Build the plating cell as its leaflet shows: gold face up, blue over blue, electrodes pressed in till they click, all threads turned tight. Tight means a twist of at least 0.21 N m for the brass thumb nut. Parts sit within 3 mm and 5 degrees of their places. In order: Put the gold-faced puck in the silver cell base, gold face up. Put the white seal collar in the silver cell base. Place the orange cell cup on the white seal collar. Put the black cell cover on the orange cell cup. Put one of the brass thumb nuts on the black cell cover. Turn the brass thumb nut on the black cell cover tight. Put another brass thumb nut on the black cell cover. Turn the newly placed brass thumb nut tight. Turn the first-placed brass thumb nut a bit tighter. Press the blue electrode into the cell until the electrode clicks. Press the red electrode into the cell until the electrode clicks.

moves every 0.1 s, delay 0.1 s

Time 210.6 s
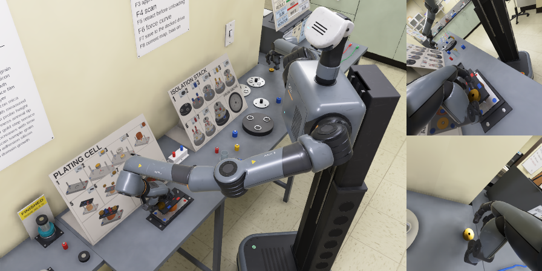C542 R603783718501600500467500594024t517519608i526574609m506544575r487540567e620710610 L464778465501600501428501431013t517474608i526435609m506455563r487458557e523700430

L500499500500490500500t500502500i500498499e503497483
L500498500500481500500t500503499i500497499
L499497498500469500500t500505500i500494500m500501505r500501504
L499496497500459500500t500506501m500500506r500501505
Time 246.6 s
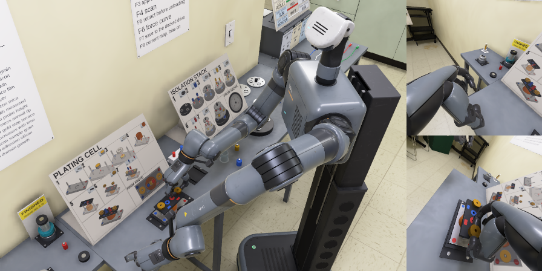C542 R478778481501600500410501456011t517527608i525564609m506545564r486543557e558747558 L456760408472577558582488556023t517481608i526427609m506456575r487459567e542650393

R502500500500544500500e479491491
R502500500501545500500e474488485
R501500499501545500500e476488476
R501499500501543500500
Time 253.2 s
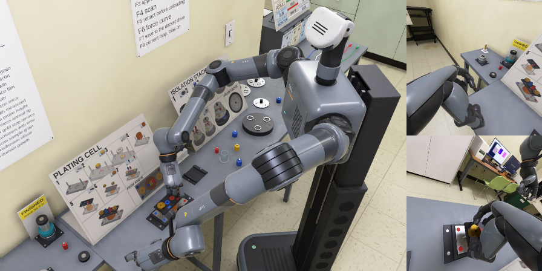C542 R478778481500600501506501400011t516527608i525563609m506545564r487542557e519702575 L456760408472577558582488556023t517481608i526427609m506456575r487459567e542650393

R499501502500540500500e517516522
R500501502500540501500
R500501502500541501500
R500501502500543501500
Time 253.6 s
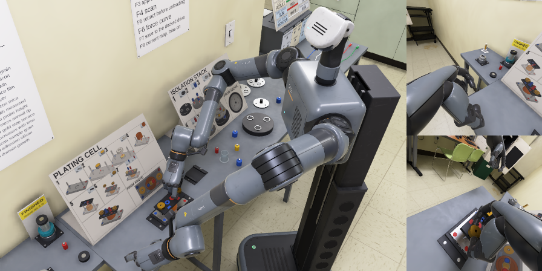C542 R478778481502600501448501414011t515527608i525563609m506545563r487542557e527712582 L456760408472577558582487556023t517481608i526427609m506456575r487459567e542650393

R500501503500545501500
R501501503501547501500
R501501502501547501500
R501501502501546501500
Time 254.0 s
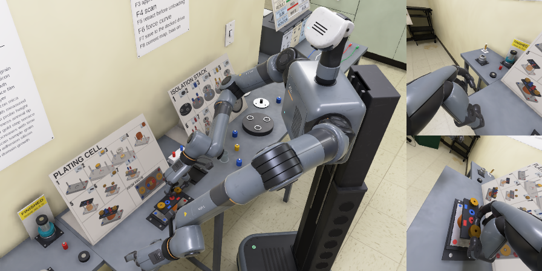C542 R478778482501600499406501467011t516527608i525563609m506545563r487542557e535727575 L456760408472577558582488556023t517481608i526427609m506456575r487459567e542650393

R501501502502546501500t504510496r500501499e506520461
R502501502502547500500
R502501501502547500500
R502501501502546500500e501506452
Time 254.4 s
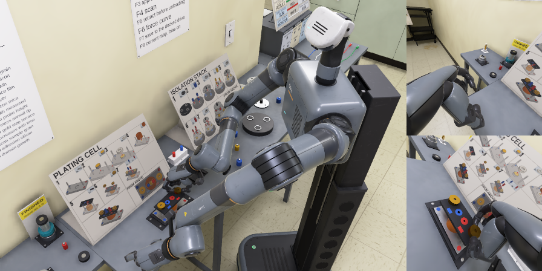C542 R479778482500600499407501536011t516527608i525563609m506545563r486543556e539735557 L456760408472577558582488556023t517481608i526427609m506456575r487459567e542650393

R502500501502541500500
R502500500502533500500
R502500500501521500500
R501500501501509500500
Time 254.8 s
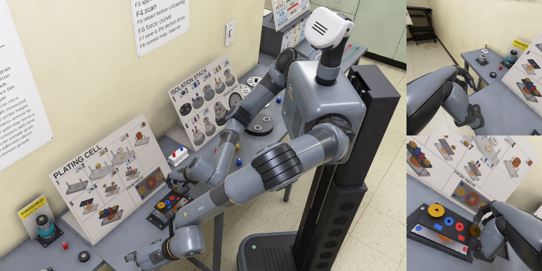C542 R479778482500600500435500576011t517527608i525563609m506545563r486543556e540736542 L456760408472577558582488556023t517481608i526427609m506456575r487459567e542650393

hold
R501500501500500499500
hold
R501501501500500500500
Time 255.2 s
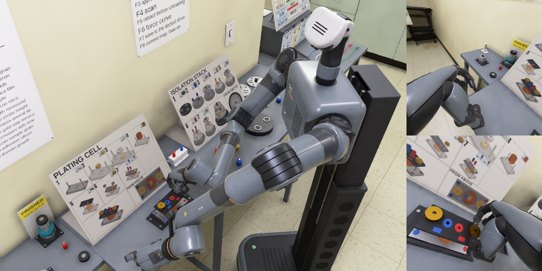C542 R479778482500600501436500577011t517527608i525563609m506545563r486543556e540736541 L456760408472577558582488556023t517481608i526427609m506456575r487459567e542650393

Re498499502
hold
hold
R501500501t502505498i500494497
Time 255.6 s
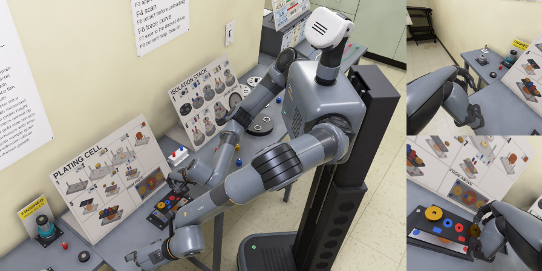C542 R479778482500600501436499577011t517527608i525563609m506545563r486543556e539735541 L456760408472577558582488556023t517481608i526427609m506456575r487459567e542650393

R501499501t500501500i500499500
R500499501500499500500t500499500i500501500
R500500501500497500500t500498500i500501500
R500499501500490500500t500497500i500501500
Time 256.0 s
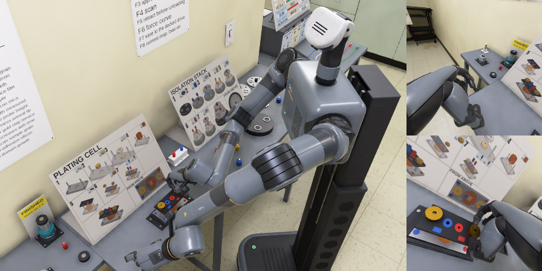C542 R479778482500600501435499576013t517525608i526565610m506545563r486543556e539735542 L456760408472577558582488556023t517481608i526427609m506456575r487459567e542650393

R500498501500481500500t500497500i500502499
R499497501500469500500t500493500i501508499m500499504r500499503
R498496500499459500500m500499507r500499505e492493544
R498496500499455500500t500498499i500505500m500498507r500499505e492488548
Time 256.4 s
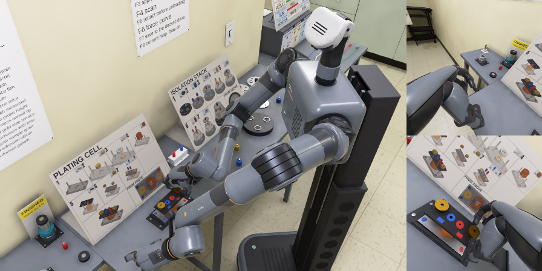C542 R479777482500600501409500540023t517519608i526572609m506544567r487542559e537734555 L456760408472577558582488556023t517481608i526427609m506456575r487459567e542650393

R499498500500454500500i500501500m500500506r500499505e494485546
R499499499500454500500m500500505r500499505
R499499499499454499500r500499505
R499499498499454499500e491474534
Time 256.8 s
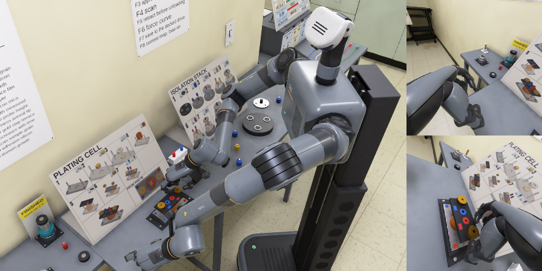C542 R479777482500600502404501472022t517519607i526573609m506543574r487541565e534727573 L456760408472577558582488556023t517481608i526427609m506456575r487459567e542650393

R499499498499454500500
R498499499499454500500
R499499499499455499500
R499499498499457499500
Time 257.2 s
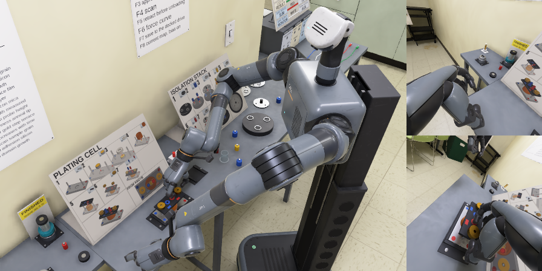C542 R478777482500600502444501417022t517520607i526573609m506543574r487540567e528713582 L456760408472577558582488556023t517481608i526427609m506456575r487459567e542650393

R498499498499459499500
R498498498500461499500
R499498498500462499500
R500498498499461499500
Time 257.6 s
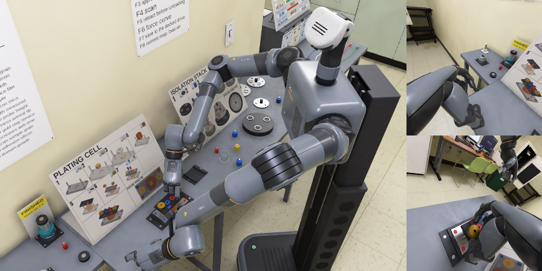C542 R478777482500600502500502400022t517520607i526573609m506543574r487540567e519701577 L456760408472577558582488556023t517481608i526427609m506456575r487459567e542650393

R501498498499457499500
R502498497500454499500
R502498496500454499500
R502499497500454499500
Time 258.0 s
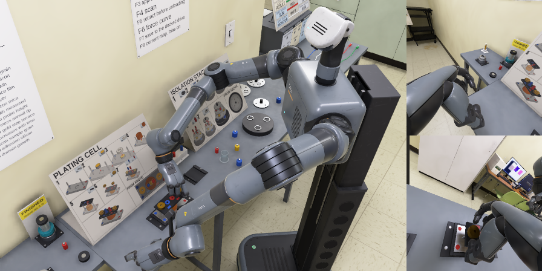C542 R478777481499600501562501422022t517520607i526573609m506543574r487540567e515703561 L456760408472577558582488556023t517481608i526427609m506456575r487459567e542650393

R502499498500454499500e495494445
R503499499501454500500
R503498499501454500500
R503499499501454500500
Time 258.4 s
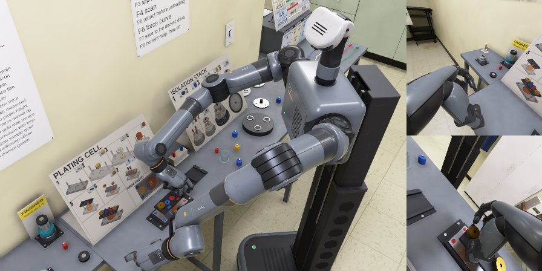C542 R478776481500600500598500480022t517520607i526573609m506543574r487540567e515701538 L456760408472577558582488556023t517481608i526427609m506456575r487459567e542650393

R503502500501454500500
R502503500501457500500
R502503500501466500500
R502502500501477500500
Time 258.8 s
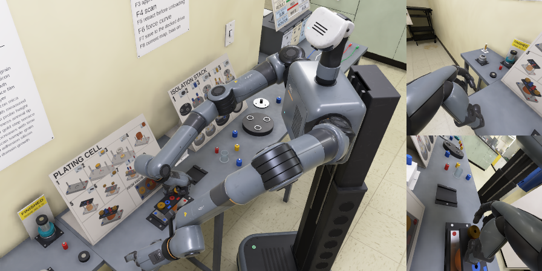C542 R479777481500600499592500540022t517520607i526573609m506543574r487540567e520700521 L456760408472577558582488556023t517481608i526427609m506456575r487459567e542650393

R501501501501489500500
Re501496497
hold
hold
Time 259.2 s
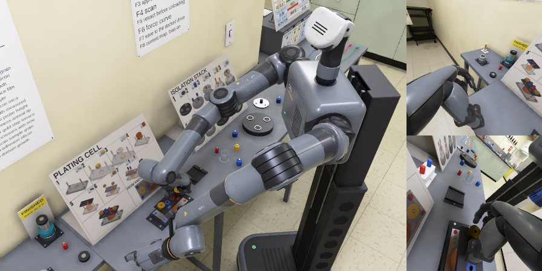C542 R479778481500600500587500549022t517520607i526573609m506543574r487540567e521699519 L456760408472577558582488556023t517481608i526427609m506456575r487459567e542650393

hold
R500500499t500504500i499496500
R499500499500501500500t500505500i499495500
hold
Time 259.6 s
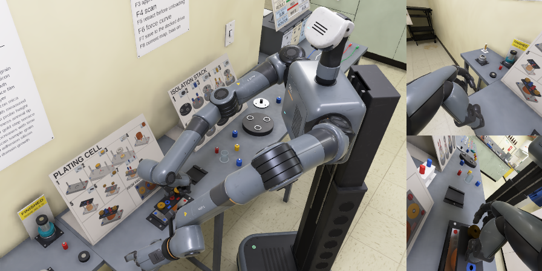C542 R479778481500600500588500548018t517522607i526570609m506543574r487540567e521699518 L456760408472577558582488556023t517481608i526427609m506456575r487459567e542650393

Ri499495500
Ri499495500
R501500500500501501500t500502500i499495500
Rt500503500i500501500
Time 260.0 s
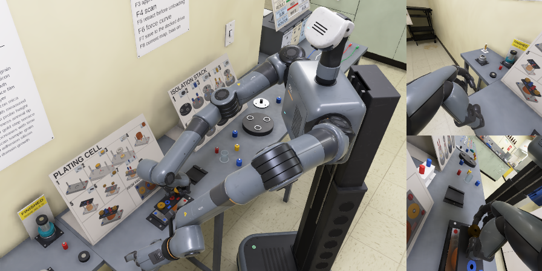C542 R479778481500600500588500548013t517525607i526565609m506543574r487540567e521699519 L456760408472577558582488556023t517481608i526427609m506456575r487459567e542650393

R500500500500502500500t501501500i500498499
R500500500500509499500t501505498i500494497m500500498r500500498
R500500500500518500500m500500497r500500497
R499500500500531500500t501503499i500495498m500500497
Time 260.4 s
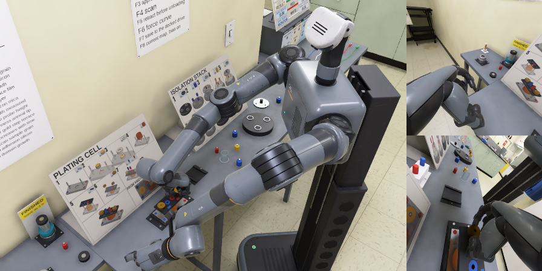C542 R479778481500600501594500535011t517526607i526565609m506543573r487540565e520700520 L456760408472577558582488556023t517481608i526427609m506456575r487459567e542650393

R499500500500541500500t501504499i500494498m500500497r500500497
R498500500500545500500t501505499m500500497r500500497e486503547
R498500500499545500500t501506498i499493497m500500497
R499500500499545500500t501507498i499491497m500500497r500500497
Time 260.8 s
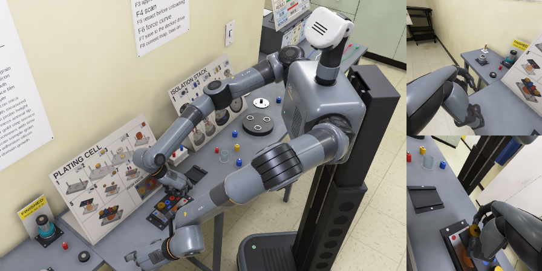C542 R478778480499600501596501471011t517526607i526564609m506543569r487541561e515701538 L456760408472577558582488556023t517481608i526427609m506456575r487459567e542650393

R499500501499546500500t501508497i499490496m500500497e499505559
R499500501499546500500t502509497i499490496m500500497r500501497
R499500501499546500500t502510496i499489495m500500497
R499500501499546500500t503510496m500501498r500501498e508497548
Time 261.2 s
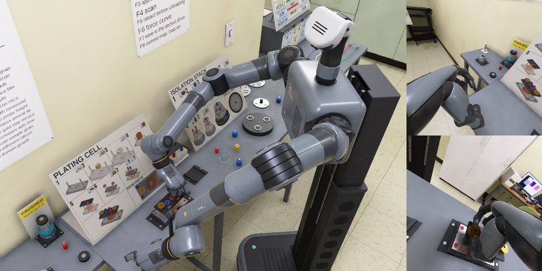C542 R478778481500600502554501416010t516527607i525564609m506543565r487541558e516703562 L456760408472577558582488556023t517481608i526427609m506456575r487459567e542650393

R499500502499545501500r500501498
R499500502499543501500m500501499
R500501502499541500500e512503528
R501501501499539500500e516517522
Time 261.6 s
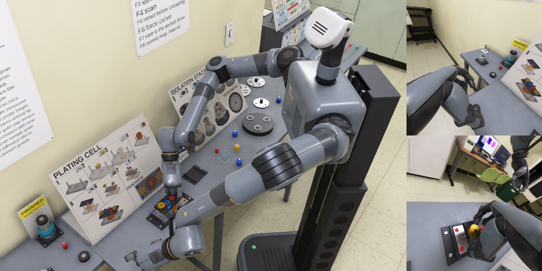C542 R477778481501600501491501400011t516527607i525564609m506545564r486542556e520701577 L456760408472577558582488556023t517481608i526427609m506456575r487459567e542650393

R501500501500538500500
R501500501500539501500
R501500501500543501500
R501500501500545501500
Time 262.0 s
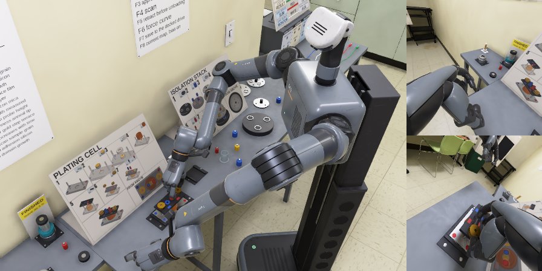C542 R478778482502600501436502423011t516527607i525564609m506545564r486542556e528714582 L456760408472577558582488556023t517481608i526427609m506456575r487459567e542650393

R501500501500546501500
R502500501501546501500
R502500500501546501500
R502500500501546501500
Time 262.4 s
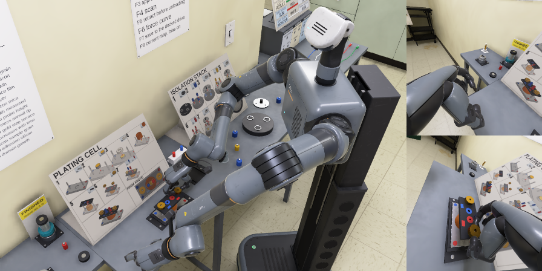C542 R478778482501600500402501482011t516527607i525564609m506545564r486542556e535728572 L456760408472577558582488556023t517481608i526427609m506456575r487459567e542650393

R502500500501546501500
R502500500502547500500e504513452
R502500499502546500500e499505452
R501500499502542500500
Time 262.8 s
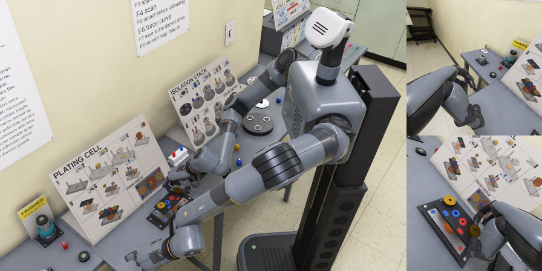C542 R479778482500600500413500550011t516527607i525564609m506545564r486542556e537734553 L456760408472577558582488556023t517481608i526427609m506456575r487459567e542650393

R501500500501534500500
R501500500501523500500
R501500500
R501500500501503499500t503507497i499491496r500501500
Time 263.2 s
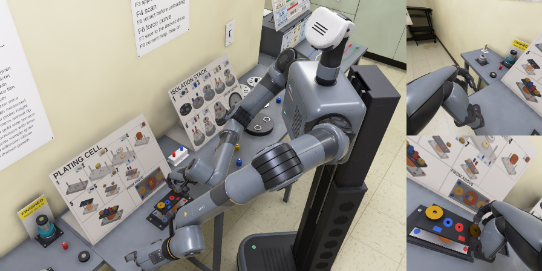C542 R479778482499600500436500577011t516527607i525564609m506545564r486542556e539735542 L456760408472577558582488556023t517481608i526427609m506456575r487459567e542650393

Rt503503498i500495498
hold
Rt501502499i500496499
R500499500500499500500t499500500i500499500
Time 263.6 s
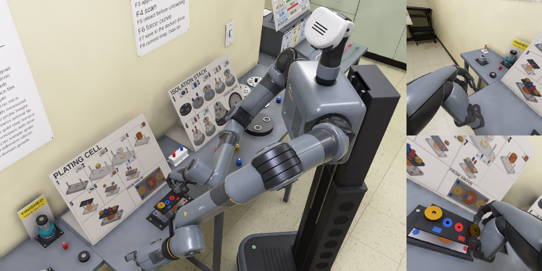C542 R479778482500600501437500577011t517527607i526565609m506545564r486543556e539735541 L456760408472577558582488556023t517481608i526427609m506456575r487459567e542650393

R499499500t499499500i500499500
R499499500500499500500t499498500i500500499
R500499500500496500500t500498500i500501500e497497505
R500499500500488500500t500497500i500502499e495497514
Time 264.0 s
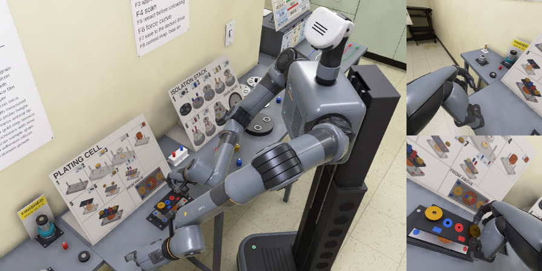C542 R479778482500600501432500573015t516524608i526566610m506545564r486543556e538735543 L456760408472577558582488556023t517481608i526427609m506456575r487459567e542650393

R499498500500477500500t501494500i501507499m500499503r500498503
R499496501500465500500t501496500m500499507r500499505
R499496501500458500500m500499507r500499505
R499497501500455500500m500500506r500499506e493487547
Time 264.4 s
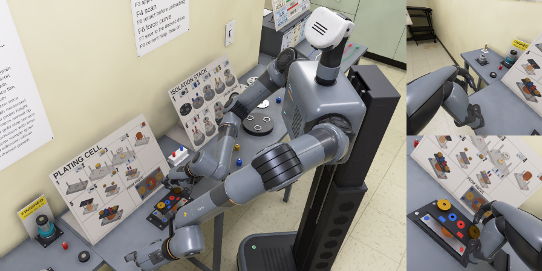C542 R479777482500600501407499536022t517520608i526573608m506543570r487542561e536733557 L456760408472577558582488556023t517481608i526427609m506456575r487459567e542650393

R499499500499454499500m500500505r500499505
R498499499499454499500r500499504
R498499499499454500500e494476537
R499499499499454500500
